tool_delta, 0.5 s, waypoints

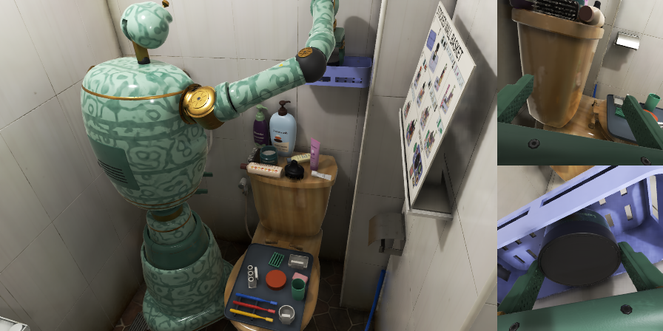R 257 467 1247, 17 94 28, -86 1 51, 87. L -260 991 1219, 99 0 -11, -11 1 -99, 106. Base. Camera 1228, -4 60 80, 100 7 0

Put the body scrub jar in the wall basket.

R509500524500500500490 L500500500500500500500 B500500500
